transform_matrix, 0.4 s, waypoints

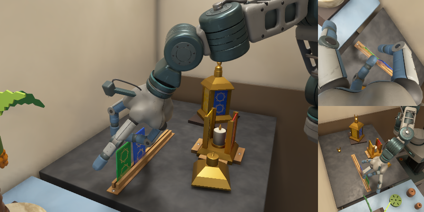R 624 205 120, 49 -1 -87, -1 -100 0, 160, tips 0 -113 147, 39 0 157, 0 112 147, 9 0 141. Base. Camera 332 645 414, 41 -84 -36, -90 -44 1
matrix: 0.872 -0.005 0.490 0.624 -0.003 -1.000 -0.006 0.205 0.490 0.004 -0.872 0.120; gripper: 0.160; thumb: 0.000 -0.113 0.147; index: 0.039 0.000 0.157; middle: 0.000 0.112 0.147; ring: 0.009 0.000 0.141
base: 0.000 0.000 0.000

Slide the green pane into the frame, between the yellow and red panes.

matrix: 0.869 -0.003 0.494 0.624 -0.002 -1.000 -0.002 0.204 0.494 0.001 -0.869 0.115; ring: 0.008 0.000 0.141
